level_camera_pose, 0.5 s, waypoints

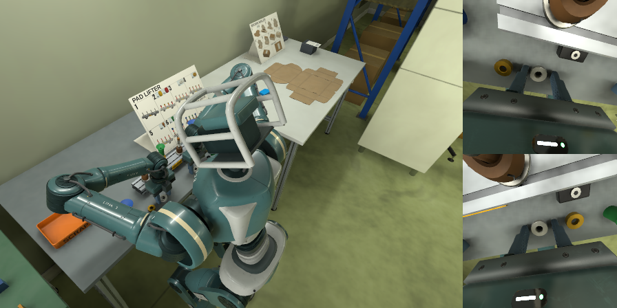R -100 902 797, 0 100 0, 58 0 81, 46. L -214 902 632, 0 100 1, 58 -1 81, 45. Base. Camera 1734, 5 71 70, 100 -7 0
R475725449500600500558500581046 L446725408500600501558499581045 B500500500

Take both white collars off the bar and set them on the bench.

R475722449500600500558500581046 L446722408500600500558500582045
